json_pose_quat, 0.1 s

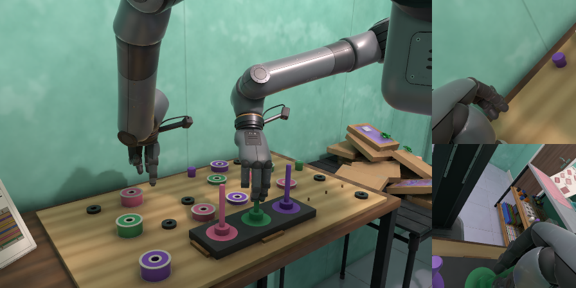R 423 2 97, 2 1 -100, -78 62 -1, 5, tips 17 35 124, 24 57 125, 6 57 125, -13 40 66. L 704 106 82, 1 0 -100, -96 29 -1, 67, tips 17 -5 124, 27 -88 125, 6 -88 125, -13 -40 66. Camera -78 562 447, 72 -63 -31, -66 -75 0
{"right": {"position": [0.423, 0.002, 0.097], "rotation": [0.008, -0.434, 0.901, 0.000], "gripper": 0.005, "thumb": [0.017, 0.035, 0.124], "index": [0.024, 0.057, 0.125], "middle": [0.006, 0.057, 0.125], "ring": [-0.013, 0.040, 0.066]}, "left": {"position": [0.704, 0.106, 0.082], "rotation": [0.005, -0.594, 0.804, -0.001], "gripper": 0.067, "thumb": [0.017, -0.005, 0.124], "index": [0.027, -0.088, 0.125], "middle": [0.006, -0.088, 0.125], "ring": [-0.013, -0.040, 0.066]}}

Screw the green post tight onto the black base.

{"right": {"position": [0.423, 0.003, 0.098], "rotation": [0.005, -0.481, 0.877, 0.001], "gripper": 0.000, "thumb": [0.017, 0.042, 0.122], "index": [0.024, 0.051, 0.123], "middle": [0.006, 0.053, 0.123]}, "left": {"index": [0.028, -0.089, 0.125], "middle": [0.006, -0.089, 0.125], "ring": [-0.013, -0.041, 0.066]}}
